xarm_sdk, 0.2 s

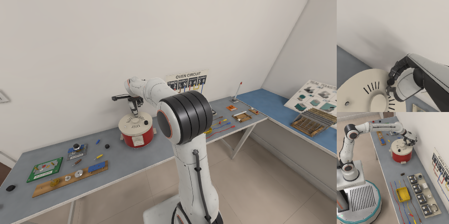R 714 100 174, -2 -1 -100, 100 2 -2, 33, tips 21 39 176, 33 93 178, 8 93 178, -14 57 94, -30 55 84. Camera 21 124 682, 73 -30 -61, -38 -92 0
arm.set_servo_cartesian([714.3, 99.9, 174.4, -179.0, 0.6, 91.0])
arm.set_gripper_position(206)
arm.move_thumb(21.4, 39.1, 176.2)
arm.move_index(33.2, 93.3, 177.7)
arm.move_middle(8.5, 93.5, 178.3)
arm.move_ring(-13.8, 57.3, 93.6)
arm.move_little(-30.3, 55.3, 84.5)

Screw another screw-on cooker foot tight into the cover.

arm.set_servo_cartesian([714.3, 99.1, 175.3, -179.3, -0.1, 103.0])
arm.set_gripper_position(208)
arm.move_thumb(21.5, 39.0, 176.2)
arm.move_index(33.2, 93.7, 177.8)
arm.move_middle(8.5, 93.7, 177.8)
arm.move_ring(-13.9, 57.4, 93.3)
arm.move_little(-30.1, 55.4, 84.8)
